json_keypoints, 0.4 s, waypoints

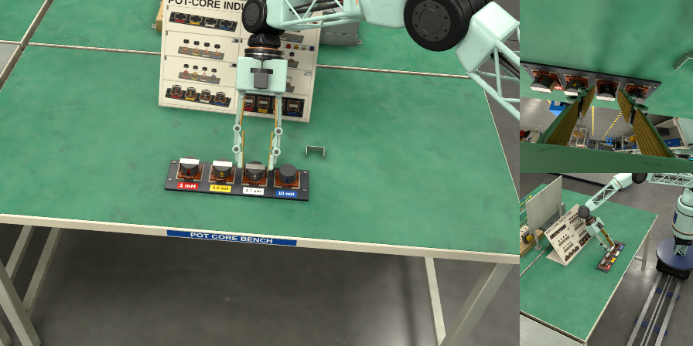R 707 615 54, -60 20 -77, -32 -95 0, 61. Base. Camera -243 921 1065, 65 -22 -73, -27 -96 5
{"arm": {"points": [779.6, 590.8, 146.8, 720.4, 653.5, 54.1, 694.5, 577.0, 54.1]}, "base": [0.0, 0.0, 0.000]}

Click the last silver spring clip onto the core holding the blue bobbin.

{"arm": {"points": [780.1, 589.7, 163.2, 721.6, 652.6, 70.2, 695.6, 576.1, 69.9]}, "base": [0.1, 0.3, 0.000]}
